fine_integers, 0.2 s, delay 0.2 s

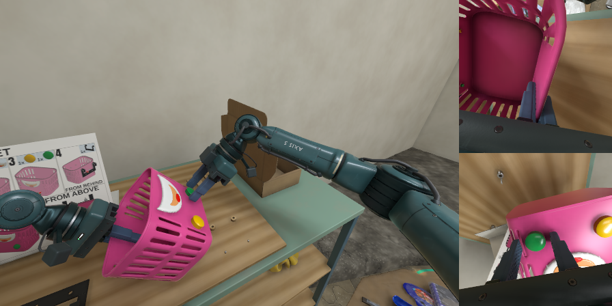R 503 31 192, -13 70 -70, -98 -18 1, 44. L 425 166 122, 14 -69 -71, -14 69 -71, 2. Base. Camera 120 -12 505, 87 -12 -48, -13 -99 0
50331,3078,19192,-19339,16144,8150,4358,42522,16620,12249,-2837,28245,-11676,240,0,0,0

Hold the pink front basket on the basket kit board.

50357,2733,19659,-19505,16064,8161,4441,42494,16511,12395,-2821,28231,-11720,25,0,4,-2
